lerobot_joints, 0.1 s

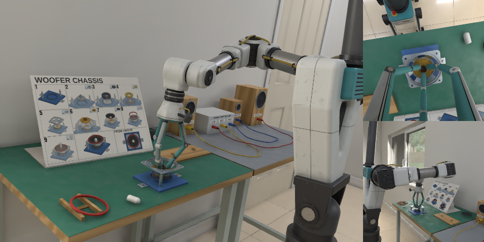R joints 103 16 -104 120 90 -73 54, 449 97 54, 0 7 -100, 66 75 6, 17, tips 0 -15 199, 13 7 199, -13 7 199. Torso joints 291. Base. Camera -217 824 435, 63 -74 -23, -74 -66 12
{"j1.pos": 103.5, "j2.pos": 16.4, "j3.pos": -103.6, "j4.pos": 119.8, "j5.pos": 90.4, "j6.pos": -72.5, "j7.pos": 53.8, "grip.pos": 10, "thumb_x.pos": 0.0, "thumb_y.pos": -15.2, "thumb_z.pos": 199.2, "index_x.pos": 13.5, "index_y.pos": 7.1, "index_z.pos": 199.3, "middle_x.pos": -12.6, "middle_y.pos": 7.2, "middle_z.pos": 199.3, "t1.pos": 290.6, "forward.pos": 0.0, "left.pos": 0.0, "turn_left.pos": 0.0}

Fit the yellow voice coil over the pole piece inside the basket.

{"j1.pos": 103.4, "j2.pos": 16.3, "j3.pos": -103.7, "j4.pos": 119.8, "j5.pos": 90.3, "j6.pos": -72.4, "j7.pos": 53.8, "grip.pos": 1, "thumb_x.pos": 0.0, "thumb_y.pos": -14.6, "thumb_z.pos": 198.6, "index_x.pos": 12.3, "index_y.pos": 6.3, "index_z.pos": 198.8, "middle_x.pos": -11.8, "middle_y.pos": 6.2, "middle_z.pos": 198.9, "t1.pos": 290.6, "forward.pos": 0.0, "left.pos": 0.0, "turn_left.pos": 0.0}
